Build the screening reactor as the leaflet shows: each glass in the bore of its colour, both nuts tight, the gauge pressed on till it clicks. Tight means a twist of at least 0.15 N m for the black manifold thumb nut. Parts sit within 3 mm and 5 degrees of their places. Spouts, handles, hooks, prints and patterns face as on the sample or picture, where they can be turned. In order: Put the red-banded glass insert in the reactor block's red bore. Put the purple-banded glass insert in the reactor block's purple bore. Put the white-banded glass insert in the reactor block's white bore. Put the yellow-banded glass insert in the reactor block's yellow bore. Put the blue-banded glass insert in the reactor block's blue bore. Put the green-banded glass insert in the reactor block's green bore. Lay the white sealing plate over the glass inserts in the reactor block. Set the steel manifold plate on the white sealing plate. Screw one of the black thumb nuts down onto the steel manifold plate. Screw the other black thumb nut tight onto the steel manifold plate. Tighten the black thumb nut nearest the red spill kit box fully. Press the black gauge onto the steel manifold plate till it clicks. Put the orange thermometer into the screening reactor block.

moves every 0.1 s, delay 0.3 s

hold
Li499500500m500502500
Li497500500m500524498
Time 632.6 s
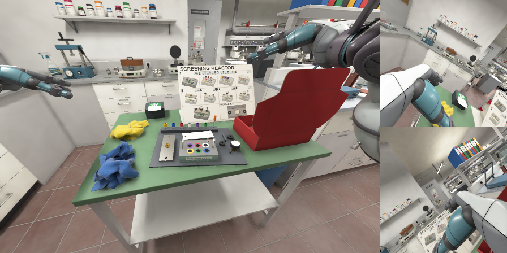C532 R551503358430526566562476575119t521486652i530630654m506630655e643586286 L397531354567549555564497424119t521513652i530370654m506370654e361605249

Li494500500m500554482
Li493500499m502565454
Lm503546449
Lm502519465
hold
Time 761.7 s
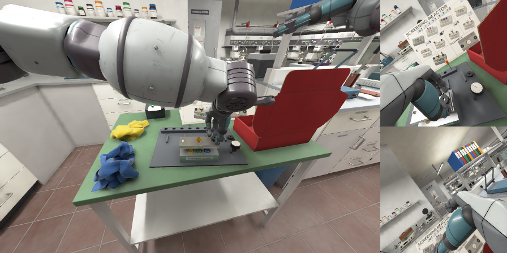C532 R565489361430526566562476575119t521486652i530630654m506630655e648578284 L523576350499600500520500402034t522469653i534415655m509415654e417496305

hold
hold
hold
L502492502500501500500
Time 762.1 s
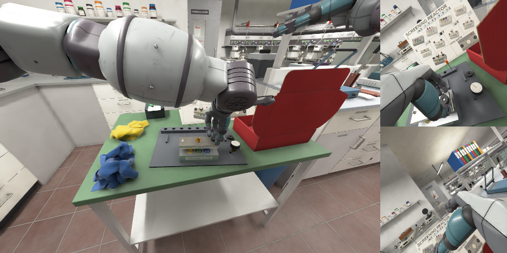C532 R565489361430526566562476575119t521486652i530630654m506630655e648578284 L523576350499600500520500402034t522469653i534415655m509415654e417496305

L505484505500503500500
L513486514500509500500
L522494522500515500500
L526501527500518500500e509510507
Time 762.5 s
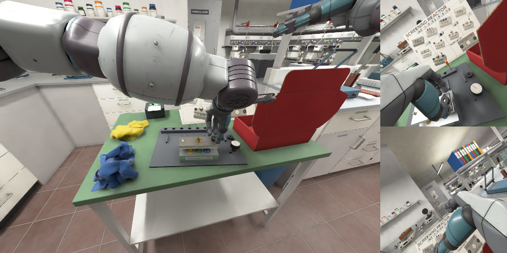C532 R565489361430526566562476575119t521486652i530630654m506630655e648578284 L523574351499600500519500402034t522469653i534415655m509415654e417496305

L526504528500518499500e510513508
L526505527500518499500e510516509
L525507527501518499500e512519510
L525511526501518499500e513520510
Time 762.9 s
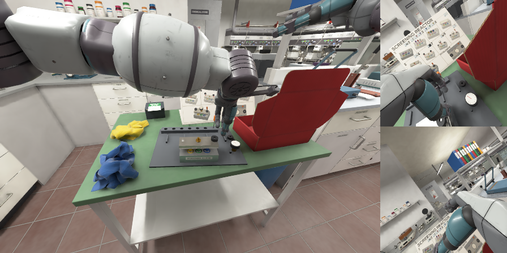C532 R565489361430526566562476575119t521486652i530630654m506630655e648578284 L533572360498600499496499400034t522469653i534415655m509415654e420498306

L524516524500518499500e512523510
L520522520501518499500e507526509
L514527515501516499500e504526508
L507526508500510499500e501523506
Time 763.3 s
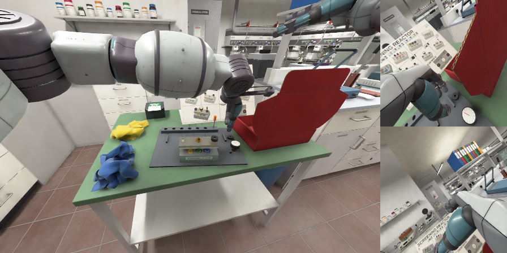C532 R565489361430526566562476575119t521486652i530630654m506630655e648578284 L544575371498600499470498405034t522469653i534415655m509415654e426505311

L502521502e498515503
L500514500e497508501
L500504500
hold
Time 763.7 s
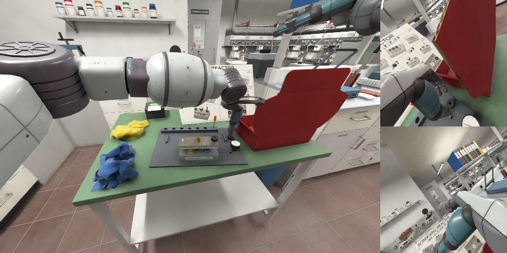C532 R565489361430526566562476575119t521486652i530630654m506630655e648577284 L549585377499600499452498412034t522469653i534415655m509415654e429515314

hold
hold
hold
hold
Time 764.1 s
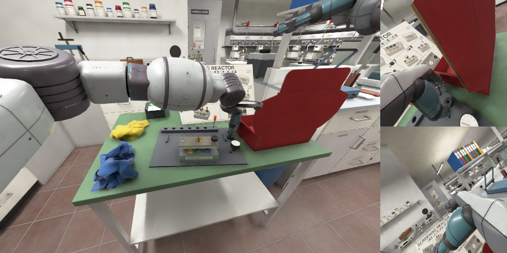C532 R565489361430526566562476575119t521486652i530630654m506630655e648578284 L549588377499600499452499412034t522469653i534415655m509415654e429517314

L500508500501501500500
L501515501
L500518501
L500515501500500499500
L500509499
L500503499
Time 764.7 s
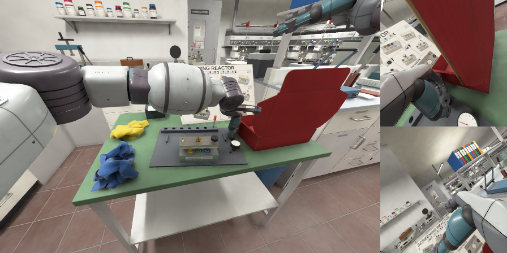C532 R565489361430526566562476575119t521486652i530630654m506630655e648578284 L549591377499600500452499413034t522469653i534415655m509415654e429519315

Le500495499
Lt500498500i500503500m500501500
Lt500494500i500506500m500504500
Li500506500m500504500
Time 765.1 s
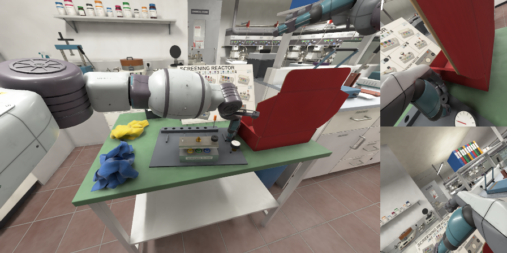C532 R565489361430526566562476575119t521486652i530630654m506630655e648578284 L549595377500600500452500413034t522469653i534415655m509415654e428522315

Lt500495500i499506500m500505500
Lt500495500i499506500m500505500
Lt500500499i500501499m500505500
Lt500498499i500503499m499500500
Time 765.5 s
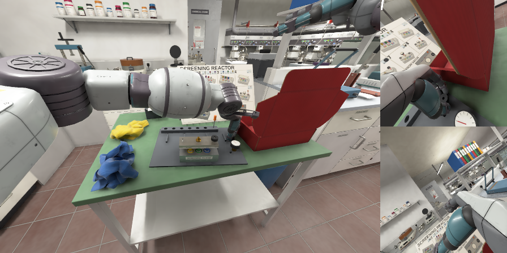C532 R565489361430526566562476575119t521486652i530630654m506630655e648577284 L549595377500600500451500413024t522464654i534421655m509418654e428520315

Lt501493498i500504499m500501499
Lt501488498i499506499m500502499
Lt501488497m500504498
Li499507498
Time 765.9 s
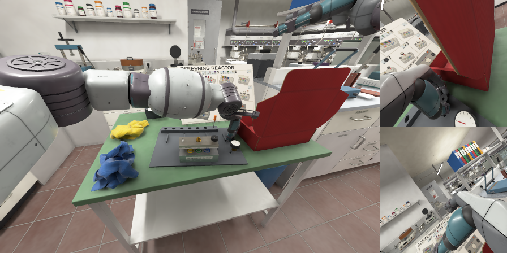C532 R565489361430526566562476575119t521486652i530630654m506630655e648578284 L549595377500600500452500413022t521464653i534423655m509421655e428520315

hold
hold
L500490500t502489498m500505499
L500480500i498507498
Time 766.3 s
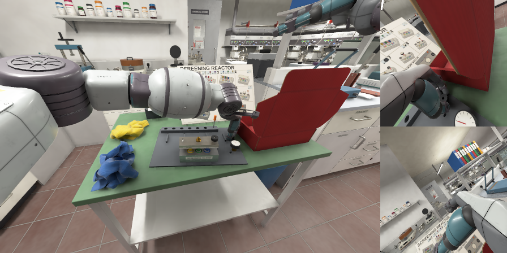C532 R565489361430526566562476575119t521486652i530630654m506630655e648578284 L549595377500600500452500413019t521462653i534423655m509421654e428520315

L499474500500499500500t502489497
L497474499500498500500t502488497m500505498
L487471496500493501500e492477493
L476470492500487501500e486472490
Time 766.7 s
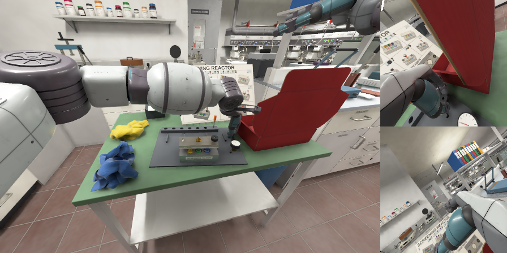C532 R565489361430526566562476575119t521486652i530630654m506630655e648577284 L549590377500600500452500412019t521462653i534423655m509421654e428519315

L466472488500483500500e477473487
L460479483499482500500e474477486
L457483481499482501500e473479485
L457487479500482501500e474480484
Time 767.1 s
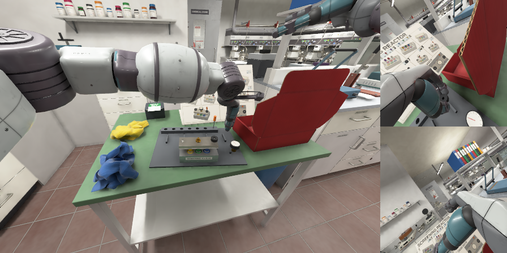C532 R565490361430526566562476575119t521486652i530630654m506630655e647578284 L542578375500600500464500407019t521462653i534423655m509422654e424511312

L456490478500482501500e473482483
L456492478499482501500e474486484
L456495477499481501500e475487484
L455498477499481501500e475488483
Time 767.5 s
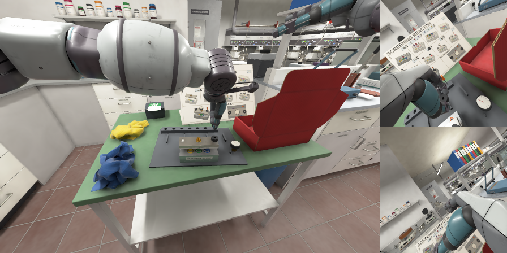C532 R565489361430526566562476575119t521486652i530630654m506630655e648578284 L523570366500600501491501400019t521462653i534423655m509422654e412501305

L456500477499482501500e476490483
L459503478499483501500e478494485
L469507484499487501500e485497490
L480510490499491501500
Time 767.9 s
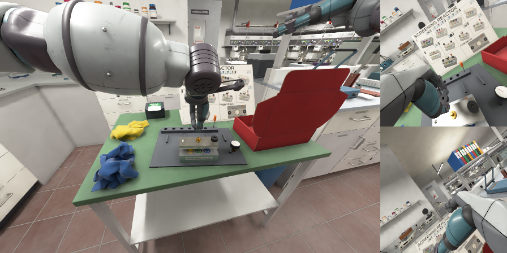C532 R565489361430526566562476575119t521486652i530630654m506630655e647578284 L504568356500600501519501402019t521462653i534423655m509422654e400496298

L490507495499495501500
hold
L500501500499500501500
hold
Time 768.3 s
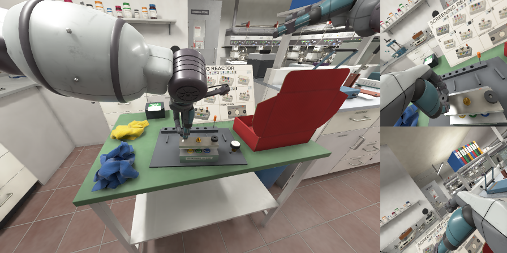C532 R565489361430526566562476575119t521486652i530630654m506630655e648578284 L492571350500600500536500407019t521462653i534423655m509422654e392495293

hold
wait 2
L501501499
L501503498
L501504497500500501500
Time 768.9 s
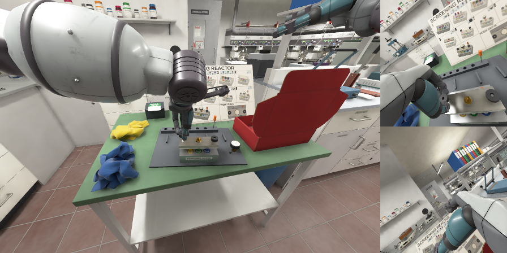C532 R565489361430526566562476575119t521486652i530630654m506630655e648578284 L491571350499600499536500407019t521462653i534423655m509422654e392495293

L500503498
hold
L500502500
L500504500
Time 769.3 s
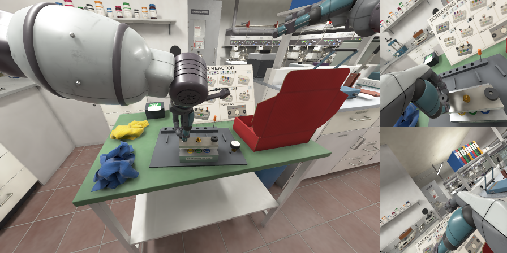C532 R565489361430526566562476575119t521486652i530630654m506630655e648578284 L492573349498600499536500407019t521462653i534423655m509422654e393495294

L500506500
L500506500
L500505500
L500504500
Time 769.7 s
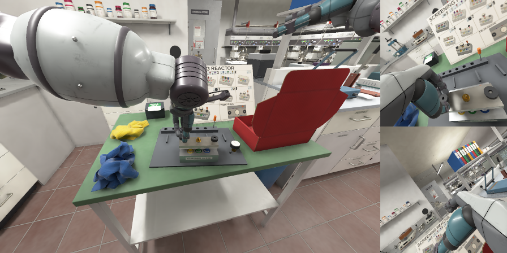C532 R565489361430526566562476575119t521486652i530630654m506630655e648578284 L492574349498600499536500407019t521462653i534423655m509422654e393496294

hold
hold
hold
hold
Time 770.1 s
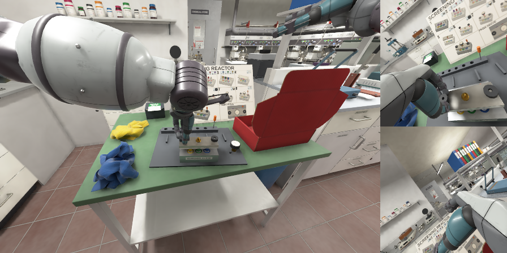C532 R565489361430526566562476575119t521486652i530630654m506630655e648578284 L492576349498600500536500407019t521462653i534423655m509422654e393497295

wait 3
Lt501494499i499504499m500502499
Lt500501500i500501500m500501500
Li500499500m500499500
hold
Lt501500500i500499500m500499500
Lt500501500i500498500m500498500
Lt500505500i500494500m500494500
Lt500506499i500492499m500492500
Li500495499m500495500
Lt500501500i500499500m500500501
L499499502500500499500m500502500
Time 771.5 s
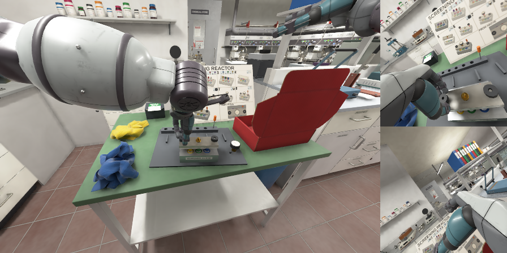C532 R565489361430526566562476575119t521486652i530630654m506630655e648578284 L492576349498600499536500407029t521467653i534418655m509416654e393497295

L497498505
L492499506500501499500
L486500504500502499500e486500491
L482500506500503500500
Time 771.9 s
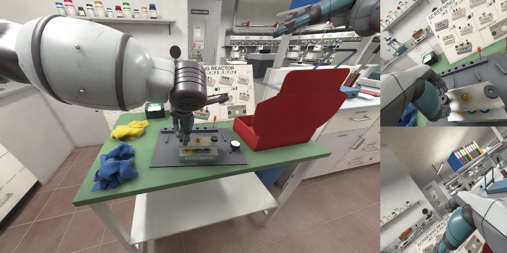C532 R565489361430526566562476575119t521486652i530630654m506630655e647578284 L491576350499600499536500407034t521469653i534415655m509415655e392497295

L483500512500503500500t500496499
L490501519500503500500t500494499
L498501522500503500500t501493499
L507500520500503500500
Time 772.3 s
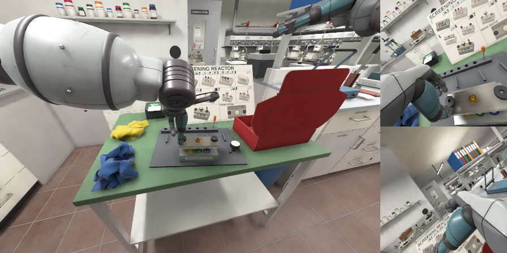C532 R565489361430526566562476575119t521486652i530630654m506630655e647578284 L486576352500600499533499406038t521473654i534415655m509415654e387498292

L515500515500503500500t504495500e514500509
L520500507501503500500e516497509
L522500499501503500500t504500500
L519500491t503503500
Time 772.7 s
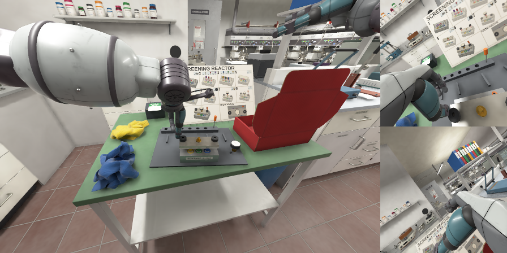C532 R565489361430526566562476575119t521486652i530630654m506630655e648578284 L486576360500600498528499404031t519466653i534415655m509415654e387500292

L513501484500502500500t502504500
L505500481500504500500t500504501
L496500481500504500500t498504501e489497492
L489500485500503500500t498504501e485496489
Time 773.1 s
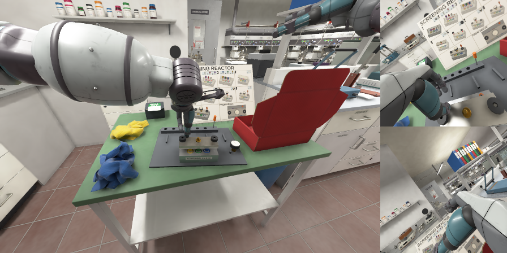C532 R565489361430526566562476575119t521486652i530630654m506630655e647578284 L494576359499600499525499403029t524465652i534415655m509415654e392499296

L483500490500503500500t496504501
L480501499500503500500t494502500
L480501508499503500500
L485501515499503500500t495497499
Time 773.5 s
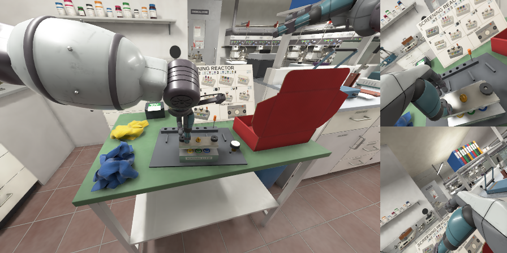C532 R565489361430526566562476575119t521486652i530630654m506630655e647578284 L492576351499600500520500402034t526470654i534415655m509415654e389498293

L493501520500503500500t497495499
L502501520500503500500t499494499e504502504
L511500518500503500500t501495499e510501508
L517500512501503500500t503496499e512500509
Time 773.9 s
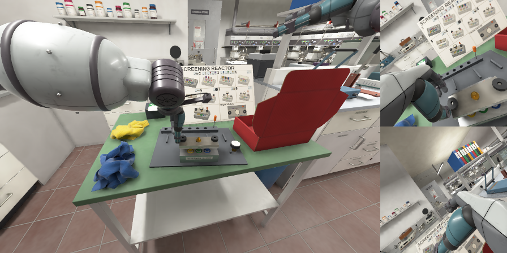C532 R565489361430526566562476575119t521486652i530630654m506630655e648578284 L485576355499600499515499401037t519473654i534415655m509415654e382501289

L521501504501503500500t505498500e515499510
L521501495500503500500t505501501e513498508
L517501487500503500500t505503501e508497504
L510501481t503505501
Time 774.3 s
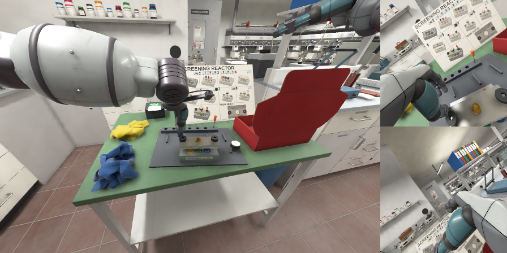C532 R565489361430526566562476575119t521486652i530630654m506630655e648578284 L490576361499600499510499401030t517465652i534415655m509415654e386502292

L502500479500502499500t501506501
L493500480500503499500t500505501
L486501482500504500500t498505501
L486501487
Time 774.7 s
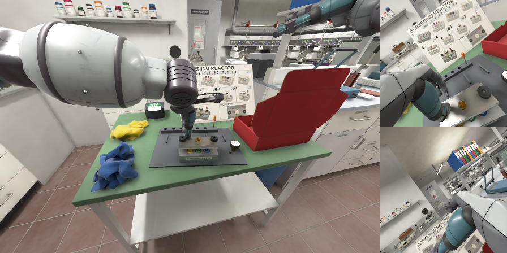C532 R565489361430526566562476575119t521486652i530630654m506630655e647578284 L496576356499600499507499400030t524466653i534415655m509415654e389500294

L492501494t496503501
Lt498500500
Lt499498500
hold
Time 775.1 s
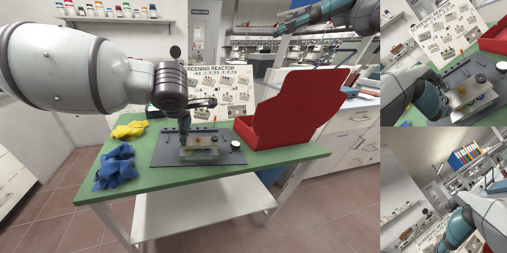C532 R565489361430526566562476575119t521486652i530630654m506630655e648578284 L492576350500600499502500400035t523471654i534415655m509415654e383501290

hold
hold
hold
hold
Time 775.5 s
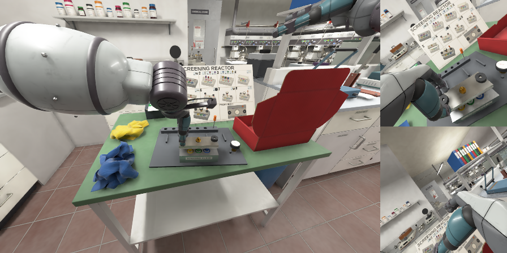C532 R565489361430526566562476575119t521486652i530630654m506630655e647578284 L491576349499600499502499400034t521470654i534415655m509415654e382501290

L500499503
L498497505
L491498507e494498495
L484499510501500500500t500498499
L486499515
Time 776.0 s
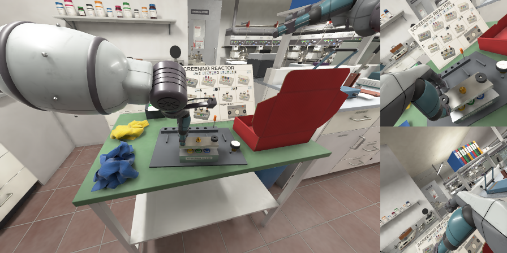C532 R565489361430526566562476575119t521486652i530630654m506630655e648578284 L491576350499600499502499400034t521469654i534415655m509415654e382501290

L492500520t499494498
L502500522t501492498
L511500519t502493499e512499509
L518500511t503495500e517497511
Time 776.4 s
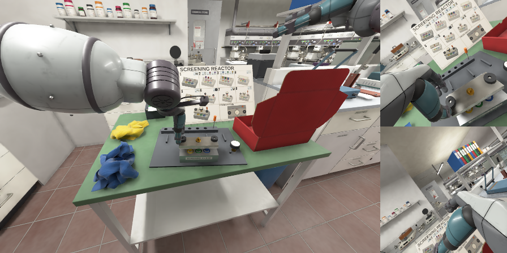C532 R565489361430526566562476575119t521486652i530630654m506630655e648578284 L487576354499600500502500400039t521474654i534415655m509415654e380502288

L522500502e519497512
L520500493t503500501e515497509
L515500486t502502501e508496504
L506500481t501503500e500497499
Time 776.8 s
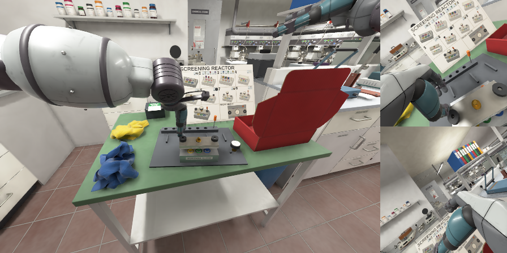C532 R565489361430526566562476575119t521486652i530630654m506630655e648578284 L490576361499600499502499400030t520465652i534415655m509415654e384502291

L498500480t500504500e493496494
L489500483t498505500
L482500488t497505501
L478500498t494505501
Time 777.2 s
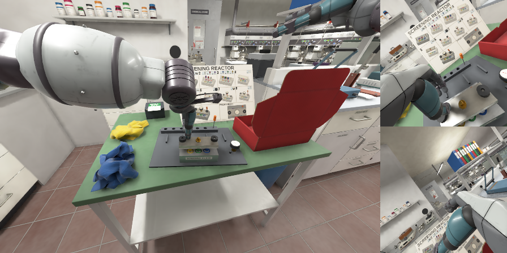C532 R565489361430526566562476575119t521486652i530630654m506630655e647578284 L496576356499600500502500400029t524464653i534415655m509415654e388501293

L478501507t493501500
L484501516
L492501521t496496499e498503500
L502500521t499495499e508500506
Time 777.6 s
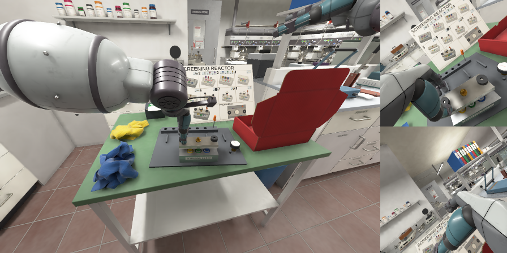C532 R565489361430526566562476575119t521486652i530630654m506630655e647578284 L490576351499600500502500400037t525472654i534415655m509415654e382501289

L511500518t501495500e513500510
L518500511t502496500e516500512
L522500503t504497500e518498512
L520500493t505500500e514496508
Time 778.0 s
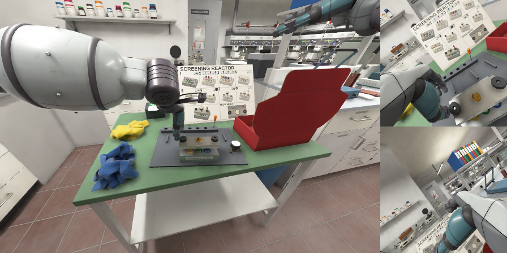C532 R565489361430526566562476575119t521486652i530630654m506630655e648578284 L487576359499600499502499400036t518471653i534415655m509415654e381502289

L516501485e508496504
L507500479t502503501e501496499
L498500478e493496494
L488501480t499504501e486499490
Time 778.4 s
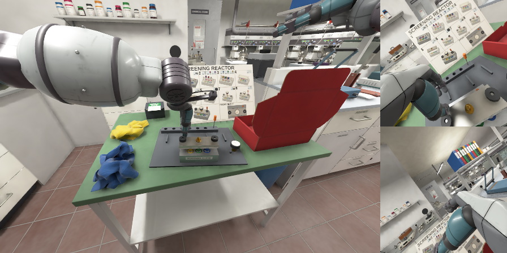C532 R565489361430526566562476575119t521486652i530630654m506630655e647578284 L495576360499600499502499400030t520465653i534415655m509415654e388501293

L483502484e482501488
L487501491t497504500e487500491
Lt497502500
Lt499500500
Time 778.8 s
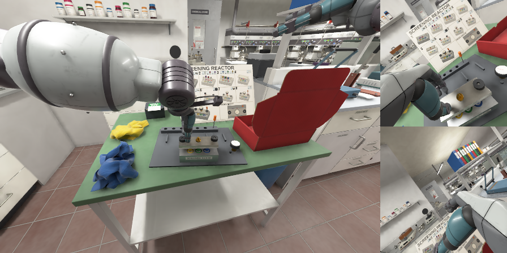C532 R565489361430526566562476575119t521486652i530630654m506630655e647578284 L495576352499600500502500400031t524467653i534415655m509415654e385500292

hold
hold
hold
hold
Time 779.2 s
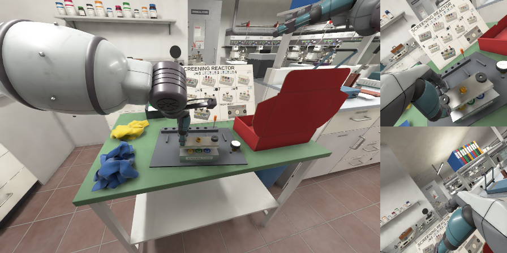C532 R565489361430526566562476575119t521486652i530630654m506630655e648578284 L491576349500600500502500400035t521470654i534415655m509415654e382500289

hold
hold
hold
L499500500t500497500i500502500m500501500
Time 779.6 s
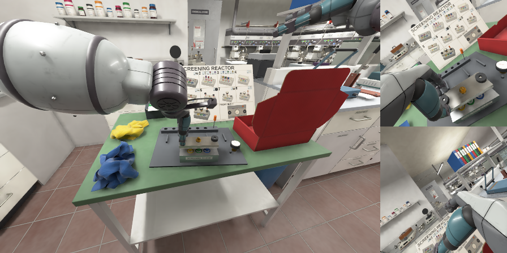C532 R565489361430526566562476575119t521486652i530630654m506630655e648578284 L491576349499600500502500400034t521469654i534415655m509415654e383500289

Lt500494500i500506500m500505500
Lt500494500
Lt500499500i500506500m500505500
Li500506499m500505500
Li500506500m500505500
Li500503500m500505500
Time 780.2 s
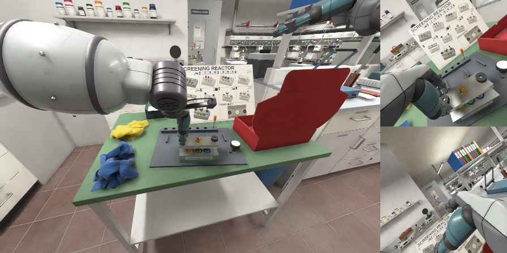C532 R565489361430526566562476575119t521486652i530630654m506630655e648578284 L491576349499600500502500400026t521466654i534420655m509419654e382500289

Li499499500m500505500
Lt501491498i499504499m500502499
Lt502477494i498511497m499508496
L500501500500502500500t503470490i498515495m499511494
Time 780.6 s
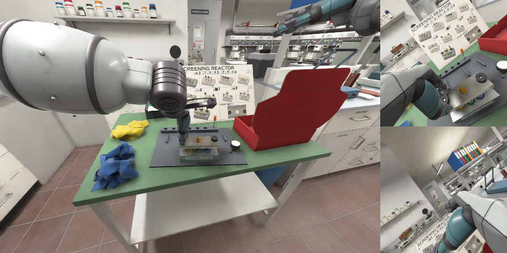C532 R565489361430526566562476575119t521486652i530630654m506630655e648578284 L491576350499600500502500400022t521467654i534425655m509425655e382500289

L500500500500513500500
L500500500500524500500t503470490i497516494m499513494
L499500501500528499500t503469489i497517494m499514494e478512487
L500500501500528499500t503471490i497516494m499513494
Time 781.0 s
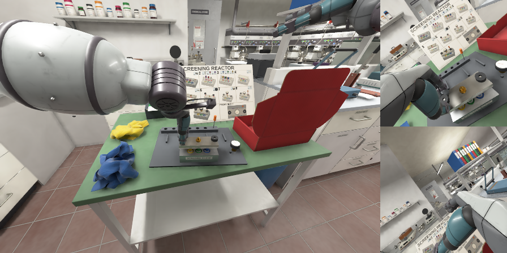C532 R565489361430526566562476575119t521486652i530630654m506630655e647578284 L491576349499600500498500400018t521464653i534426655m509426654e382501289

L500500500500526500500t503467488i497517494m499514494
L499500501500523500500t504463486i496519493m499516493
L499500501499520499500t504462485i496520492m499517492
L499499501499519499500e492509496
